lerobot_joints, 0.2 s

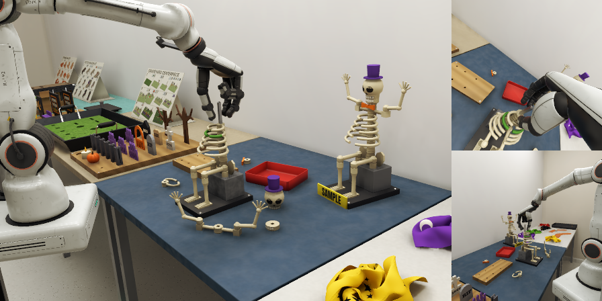R joints -2 -6 112 8 49 -49, 574 93 271, -1 -1 -100, 89 45 -2, 32, tips 21 40 177, 34 93 178, 9 93 178, -14 57 94, -30 56 85. Torso joints 442. Camera 414 -1126 542, 13 94 -30, 98 -16 -7
{"j1.pos": -2.3, "j2.pos": -6.2, "j3.pos": 111.9, "j4.pos": 7.8, "j5.pos": 49.4, "j6.pos": -48.8, "grip.pos": 23, "thumb_x.pos": 21.0, "thumb_y.pos": 40.0, "thumb_z.pos": 176.7, "index_x.pos": 33.5, "index_y.pos": 93.0, "index_z.pos": 178.1, "middle_x.pos": 9.0, "middle_y.pos": 92.8, "middle_z.pos": 177.5, "ring_x.pos": -13.6, "ring_y.pos": 57.0, "ring_z.pos": 93.6, "little_x.pos": -29.9, "little_y.pos": 55.5, "little_z.pos": 84.8, "t1.pos": 442.2}

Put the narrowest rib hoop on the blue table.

{"j1.pos": -2.0, "j2.pos": -5.6, "j3.pos": 114.9, "j4.pos": 11.2, "j5.pos": 45.3, "j6.pos": -50.4, "grip.pos": 24, "thumb_x.pos": 21.1, "thumb_y.pos": 40.0, "thumb_z.pos": 176.8, "index_x.pos": 33.5, "index_y.pos": 93.1, "index_z.pos": 178.1, "middle_x.pos": 9.0, "middle_y.pos": 92.8, "middle_z.pos": 177.5, "ring_x.pos": -13.7, "ring_y.pos": 57.0, "ring_z.pos": 93.8, "little_x.pos": -29.6, "little_y.pos": 55.5, "little_z.pos": 84.8, "t1.pos": 442.3}
